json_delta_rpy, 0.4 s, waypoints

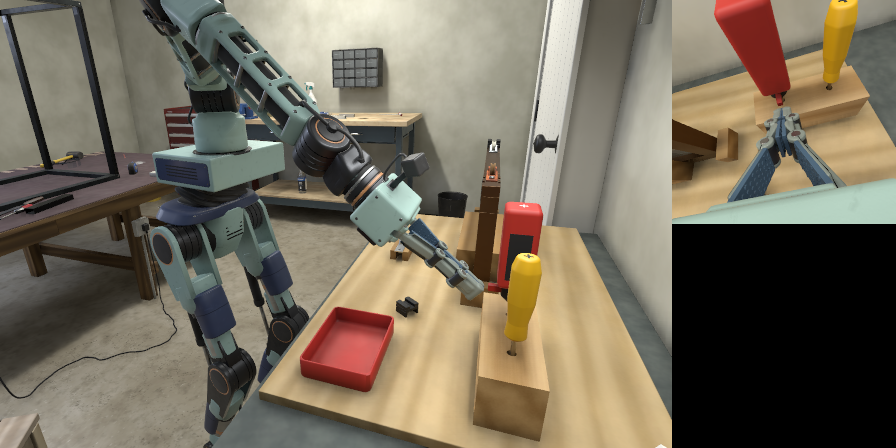R 725 -220 124, 75 14 -65, 19 -98 0, 0. Camera 835 -728 398, -50 79 -35, 85 53 -3

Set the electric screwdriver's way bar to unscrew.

{"arm": {"position": {"x": 16.8, "y": 4.5, "z": 1.7}, "rotation": {"roll": -0.1, "pitch": -0.1, "yaw": -0.3}}}
